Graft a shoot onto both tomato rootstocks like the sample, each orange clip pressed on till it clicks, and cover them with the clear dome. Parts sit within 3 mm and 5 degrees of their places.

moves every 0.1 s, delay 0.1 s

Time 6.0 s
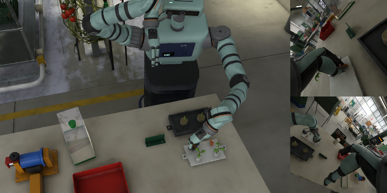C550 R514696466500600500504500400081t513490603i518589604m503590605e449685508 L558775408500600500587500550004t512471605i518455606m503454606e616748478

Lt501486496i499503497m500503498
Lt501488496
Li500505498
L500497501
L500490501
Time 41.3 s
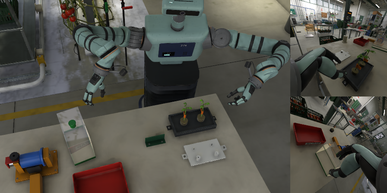C550 R454721428501600501428501431044t512511604i518568605m503568605e436700507 L601745451423563509510499599016t513480604i513441606m505464562e678738530

R459517475499518501500 L526486513
R462515477499516501500 L516492509
R472510483499512501500 L508496505
R483505489499507501500
R492502495499503501500
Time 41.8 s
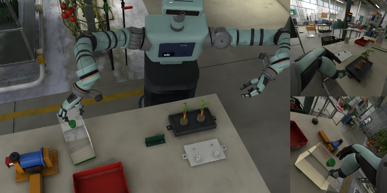C550 R434730416500600501411501455045t512510604i518568605m503568605e441705498 L613740456423563509511499599016t513480604i513441606m505464562e680730542

R496500499499502500500
hold
hold
hold
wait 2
R500497502 L501499502
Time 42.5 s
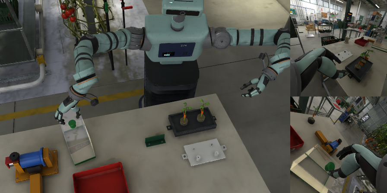C550 R431731414500600500409500458045t512510604i518568605m503568605e443705497 L613740457423563509511499599016t513480604i513441606m505464562e680730542

R500497503
L501499503
hold
hold
R500504501t501503500i500497500m500498500
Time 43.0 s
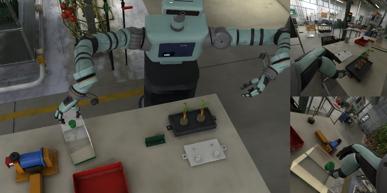C550 R431731414500600500409500458045t512510604i518568605m503568605e442705497 L614740457423563509511499599016t513480604i513441606m505464562e680730542

R500510502t501506500i500495500m500495500
R499516502i500495500
R499519502500499500500t500505500i500495500m500496500
R500516502i500495500m500496500
R500510502t500503500i500495500m500496500
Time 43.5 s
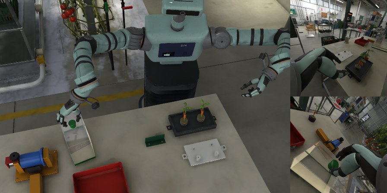C550 R431739414500600500409500458034t513516604i518562605m504563605e439709498 L614740457423563509511499599016t513480604i513441606m505464562e680730542

R500504502t500503500i500495500m500496500
Rt500503500i500495500m500496500
Rt500503500i500495500m500496500
Rt500503500i500495500m500496500
Rt500503500i500495500m500496500
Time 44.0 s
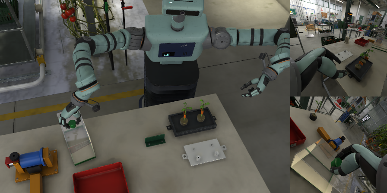C550 R431741415500600500409500458024t513520604i518556605m504557605e439709498 L614740457423563509511499599016t513480604i513441606m505464562e680730542

Rt500504500i500499500m500496500
Rt500499500m500496500
Rt499500500i500499499m500500501
Rt500504499i500495499m500500499
Rt500508498i500494498m500499499
R500497501i500495499
